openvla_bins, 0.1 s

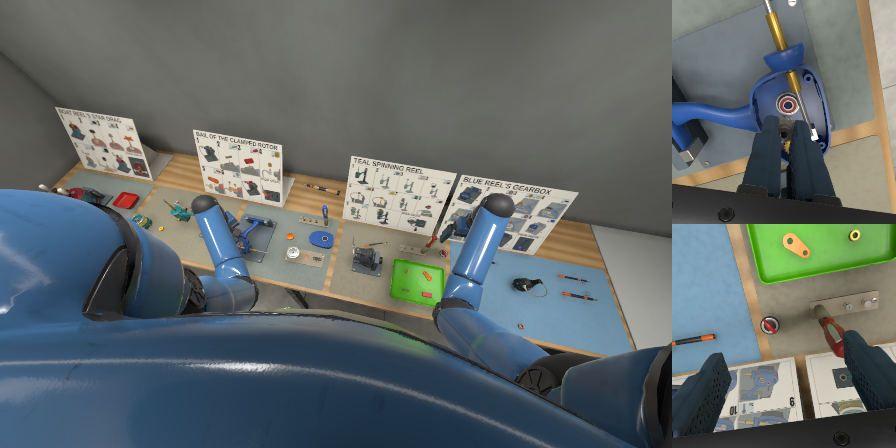R 435 61 801, 0 48 88, -98 -19 10, 94. L -414 52 906, 0 48 88, -67 65 -35, 12. Base. Camera 936, 0 -48 -88

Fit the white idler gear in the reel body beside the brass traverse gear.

128 128 128 128 128 128 255 124 129 132 128 128 128 22 128 128 128
